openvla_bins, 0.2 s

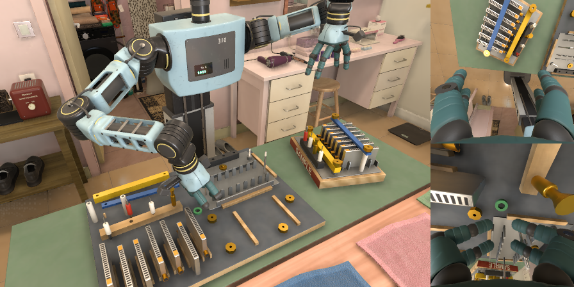R -31 144 767, 27 69 67, -58 -44 68, 24, tips 19 -20 109, 19 21 109, -19 21 109, -19 -21 109. L 351 -235 896, 3 83 56, -85 32 -43, 112, tips 19 66 131, 19 -66 131, -19 -66 131, -19 66 131. Base. Camera 607, -3 -83 -56

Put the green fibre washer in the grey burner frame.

128 139 135 127 129 127 56 128 128 128 128 128 128 128 128 128 128 128 128 128 128 128 128 128 128 255 128 128 128 128 128 128 128 128 128 128 128 128 128 128 128
